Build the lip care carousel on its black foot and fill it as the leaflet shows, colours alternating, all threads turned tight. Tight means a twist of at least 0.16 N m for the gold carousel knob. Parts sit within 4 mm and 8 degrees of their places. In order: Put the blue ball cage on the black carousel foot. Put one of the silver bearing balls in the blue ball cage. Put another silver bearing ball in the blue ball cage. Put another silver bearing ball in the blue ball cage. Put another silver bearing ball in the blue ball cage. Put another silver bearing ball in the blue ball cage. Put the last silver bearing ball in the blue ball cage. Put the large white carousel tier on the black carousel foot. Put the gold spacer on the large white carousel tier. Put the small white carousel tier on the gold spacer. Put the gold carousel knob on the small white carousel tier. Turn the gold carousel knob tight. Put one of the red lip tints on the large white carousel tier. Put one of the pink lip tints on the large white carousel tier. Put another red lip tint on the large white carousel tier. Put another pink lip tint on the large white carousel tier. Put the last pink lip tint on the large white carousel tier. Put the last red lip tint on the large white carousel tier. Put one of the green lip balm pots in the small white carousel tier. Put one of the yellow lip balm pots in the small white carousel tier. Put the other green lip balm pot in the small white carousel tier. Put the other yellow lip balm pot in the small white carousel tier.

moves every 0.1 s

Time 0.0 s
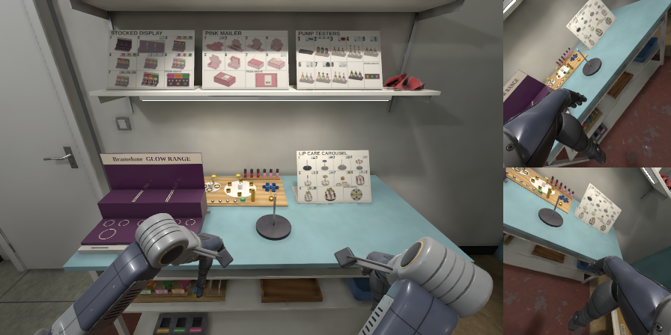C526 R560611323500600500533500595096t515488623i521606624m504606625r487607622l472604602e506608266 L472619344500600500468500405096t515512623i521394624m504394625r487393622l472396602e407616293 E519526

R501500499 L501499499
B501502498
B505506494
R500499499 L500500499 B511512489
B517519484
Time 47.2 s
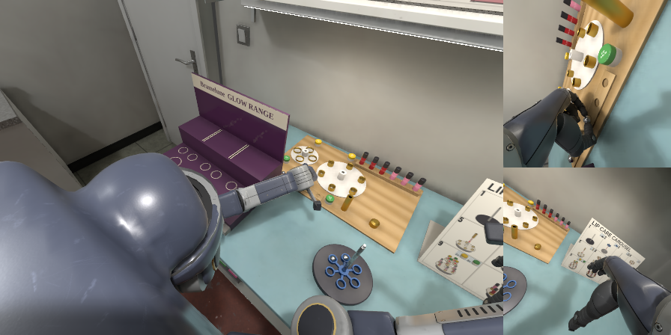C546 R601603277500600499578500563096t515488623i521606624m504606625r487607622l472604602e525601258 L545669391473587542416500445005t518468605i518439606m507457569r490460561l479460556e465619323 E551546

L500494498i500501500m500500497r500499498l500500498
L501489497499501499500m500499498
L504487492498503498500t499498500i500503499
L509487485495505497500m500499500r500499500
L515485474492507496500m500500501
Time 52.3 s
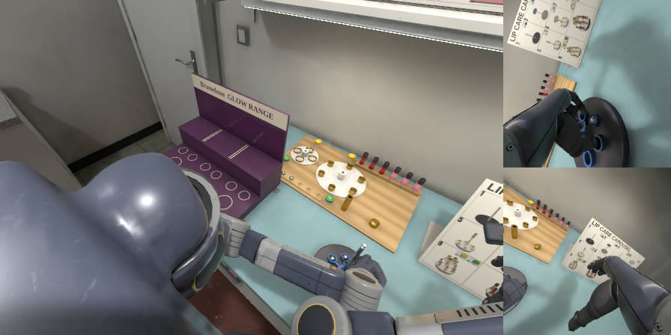C546 R602603277500600499578501563096t515488623i521606624m504606625r487607622l472604602e525601258 L569663298489594532405500469012t517472606i518435607m507455563r490457557l479459552e482626313 E551546

L517487503502501501500i499496500m500502507r500501504l500501503
L525483509503501501500m500501507r500501503l500501506
L529478517503500501500m500500506r500501505e531483514
L523475528503497500500r500501505l501501504e524482516
L513473539502494500500
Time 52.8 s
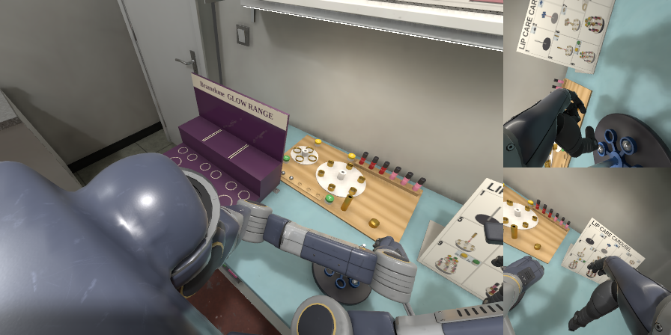C546 R601603277500600499578501563096t515488623i521606624m504606625r487607622l472604602e525601258 L581651309487592537406500467016t517475606i517432607m507456574r490460565l479461559e495619319 E551546

L499476548502490500500
L488481553502486501500
L480487555503483502500e490493512
L477493555504482502500e488494511
L475500555505481502500r500500501e488497509
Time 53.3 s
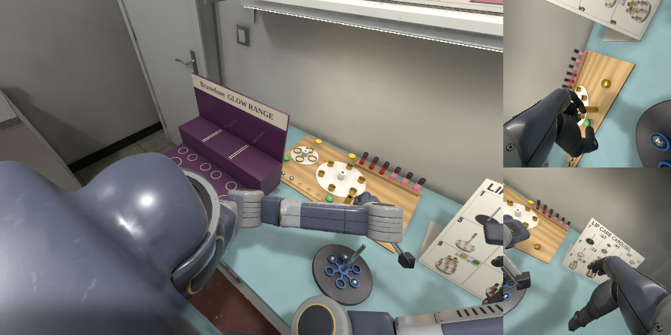C546 R601603277500600499578500563096t515488623i521606624m504606625r487607622l472604602e525601258 L575644336475590536417500444016t517475606i517432607m507456574r490460565l479461559e492615325 E551546

L473506554505481504500e490497507
L474511553505482505500e493497506
L474515553506482505500e496496505
L474519551505484505500e497496505
L473521550504487505500
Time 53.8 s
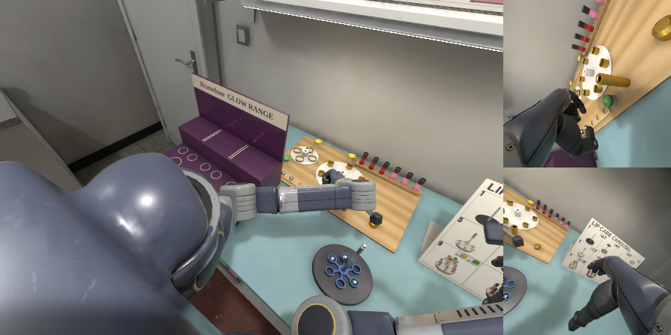C546 R601603277500600499578500563096t515488623i521606624m504606625r487607622l472604602e525601258 L558652369454583531443499418016t517475606i517432607m507456574r490460566l479461559e488613329 E551546

L471521549503491504500
L469519547501494501500
L467515543499499498500e475501504
L467511538498503495500e469502503
L472505528498505494500e471503500
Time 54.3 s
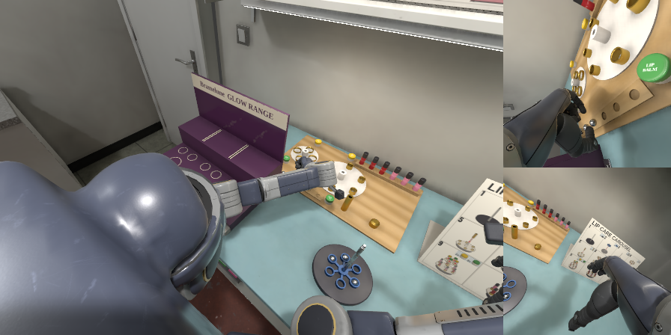C546 R601603277500600499578501563096t515488623i521606624m504606625r487607622l472604602e525601258 L540661393454584528448499415016t517475606i517432607m507456574r490460566l479461559e477613330 E551546

L479502518498505495500e477502499
L488500510499503497500
L495499504
L499499500500501500500
hold
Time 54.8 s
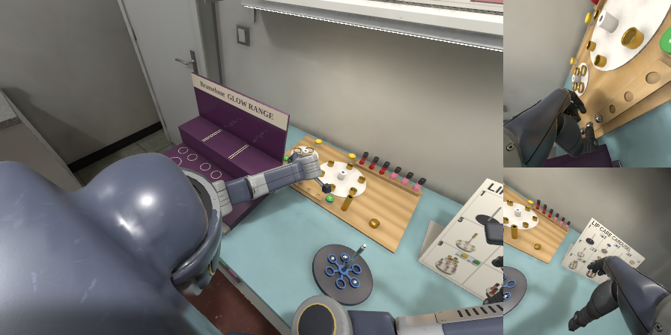C546 R602603277500600499578501563096t515488623i521606624m504606625r487607622l472604602e525601258 L536662398458587528444500417016t517475606i517432607m507456574r490460566l479461559e470614330 E551546

hold
hold
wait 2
L500505499t500499500
L500512499
L500514498
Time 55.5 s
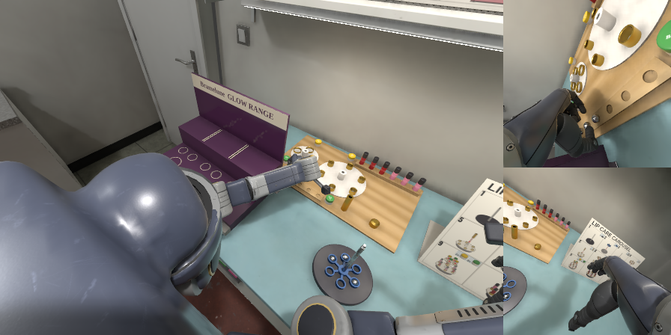C546 R601603277500600499578500563096t515488623i521606624m504606625r487607622l472604602e525601258 L536664398458587528444500417016t517475606i517432607m507456574r490460566l479461559e471615329 E551546

L500513498500500499500
L500508498
hold
hold
hold
Lt500496500i500504500
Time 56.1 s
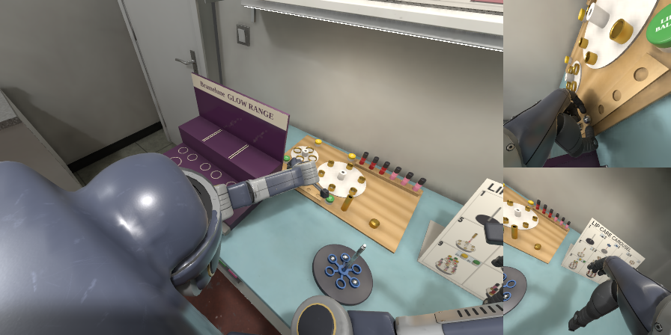C546 R601603277500600499578500563096t515488623i521606624m504606625r487607622l472604602e525601258 L536669397459587528444500417015t517474606i517432607m507456574r490460566l479461559e471616328 E551546

hold
Lt500496500i500504500
Li500504500
Lt500498500i501504500
Li501504500
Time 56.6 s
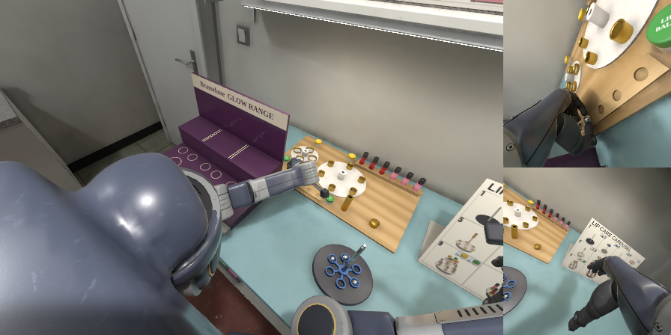C546 R601603277500600499578501563096t515488623i521606624m504606625r487607622l472604602e525601258 L536669397459587528444500417007t517469606i518438607m507456574r490460566l479461559e471616328 E551546

Lt500498500i500504500
Li500499500
Lt500499499i500501499r500500499
Lt501497498i501504498m500500498r500500497l500499498
Lt501496497i501506497m500500497l500500497
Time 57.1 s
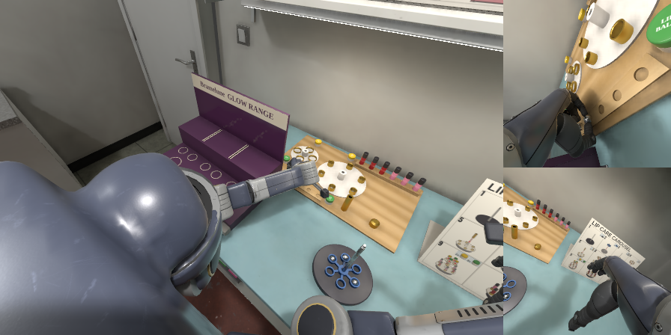C546 R601603277500600499578500563096t515488623i521606624m504606625r487607622l472604602e525601258 L536668397459587528444500417005t518468606i518440607m507456573r491460564l479461558e471615328 E551546

Li501505498m500500497r500500497
L500496498t500495498i501506498m500500497r500500497l501500498
L500490498m500500497l501499498
L503484494499501498500m500500497r500500497l501499498
L507481485498503496500t500495498m500500497l500500498
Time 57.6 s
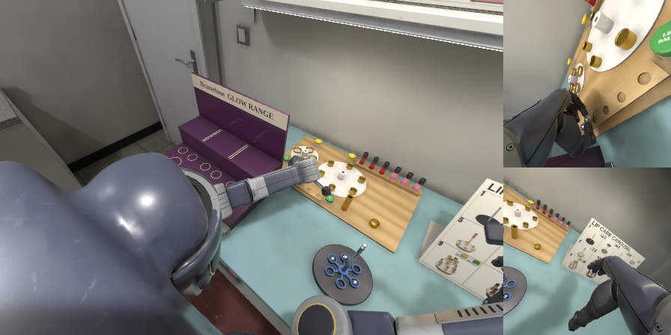C546 R601603277500600499578501563096t515488623i521606624m504606625r487607622l472604602e525601258 L537664396461588527443500418004t518467606i518440608m507456568r491460560l479460555e470615328 E551546

L509482471496504494500m500500497r499500497l500500498
L510485457493506492500e487510487
L510491446492507490500i501506497m500500497r500499498l500499498e485514481
L510495439492507490500e486518474
L510499436491507490500e489519469
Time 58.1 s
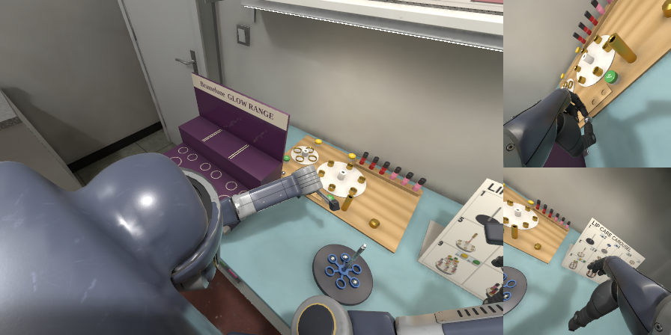C546 R601603277500600499578501563096t515488623i521606624m504606625r487607622l472604602e525601258 L544659369480596519433501426004t518467606i518440608m507456564r491459557l479459552e463622319 E551546

L509501436490507491500m500499499r499499499l500499499e490519466
L508503436490508491500e492518462
L508504435490508492500e494517457
L508504436490507492500r500499499e496515454
L508503438490507492500e494510461
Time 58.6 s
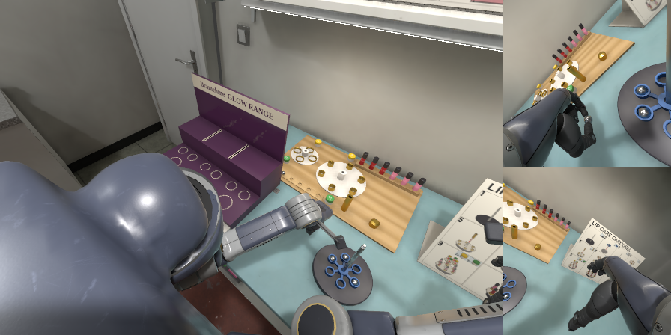C546 R602603277500600499578501563096t515488623i521606624m504606625r487607622l472604602e525601258 L549661337496600504424500435005t518467606i518440608m507455563r490458557l478458551e458632296 E551546

L509501441491507492500e484499490
L508502443491507493500e479492512
L505504450491506495500e483490520
L504503461493504496500e490492517
L503502474495503497500
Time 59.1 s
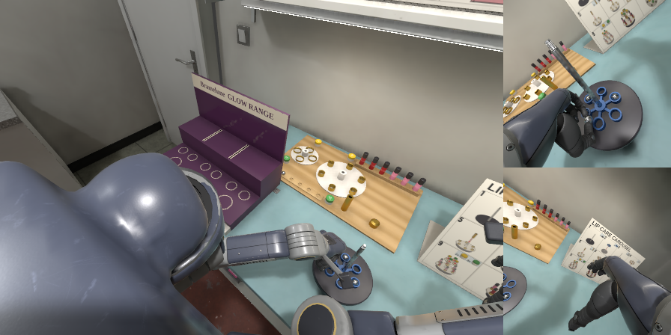C546 R602603277500600499578501563096t515488623i521606624m504606625r487607622l472604602e525601258 L553662307509599488417501444005t518467606i518440608m507455563r490458556l478458551e450629298 E551546

L501501485497502499500
L500500493
L500500497499500500500
hold
hold
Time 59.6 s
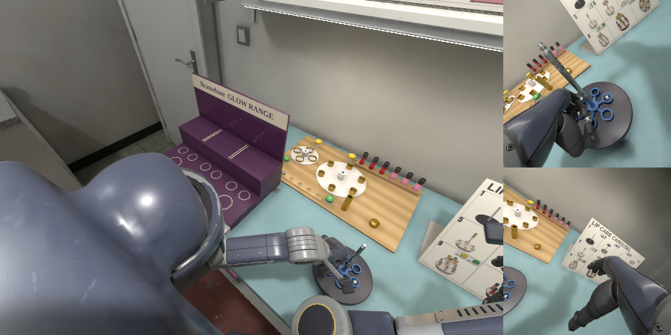C546 R602603277500600499578501563096t515488623i521606624m504606625r487607622l472604602e525601258 L554662305509598485417500445005t518467606i518440608m507455563r490458556l478458551e450629299 E551546

hold
hold
L499504500
L498508501e496495510
L498508500e496494513
L499507499e498496509
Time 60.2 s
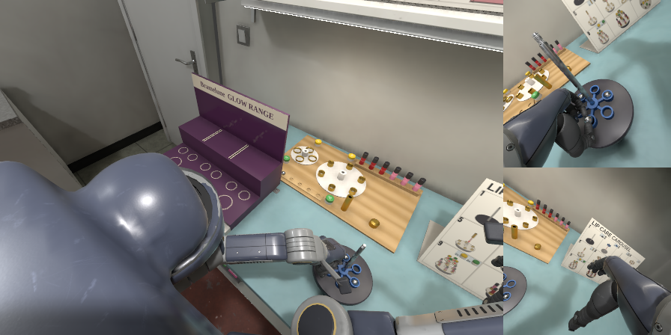C546 R602603277500600499578500563096t515488623i521606624m504606625r487607622l472604602e525601258 L553665305509599486417500445005t518467606i518440608m507455563r490458556l478458551e448627303 E551546

Le499498504
hold
hold
hold
Lt500498499i500503498
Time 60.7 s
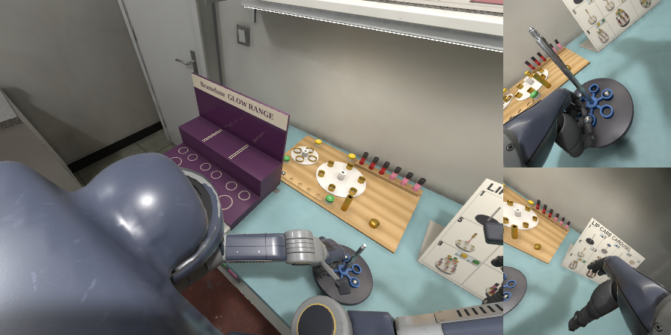C546 R602603277500600499578500563096t515488623i521606624m504606625r487607622l472604602e525601258 L553666305509599486417500445005t518467606i518440608m507455563r490458556l478458551e448627304 E551546

Lt501500500i500501500
Lt500502500i500499500
Lt500503500i500497500
L500495500t500505501i500496500
L499489502501499500500t499507500i499492500m500501503r500501502l500501501
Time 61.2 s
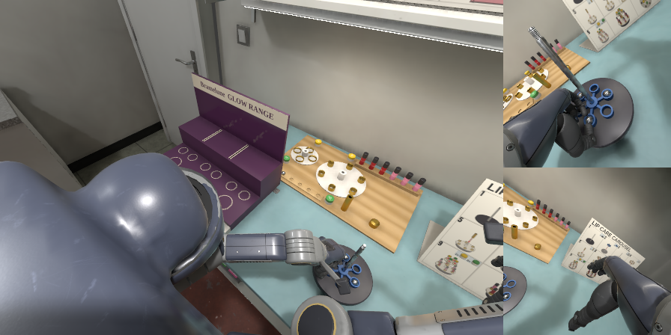C546 R602603277500600499578501563096t515488623i521606624m504606625r487607622l472604602e525601258 L553666305509599486417500445008t518469606i518438607m507455563r490458556l478458551e448627304 E551546

L498488511502497501500t499505500m500500506r500503503l500502504
L498491522503494502500m500500506r500501506l500501503
L497492535505490504500m500500506l501501505
L496492547507487506500m499501505r500500503
L495492556508486507500m499501504r500500502l500500503
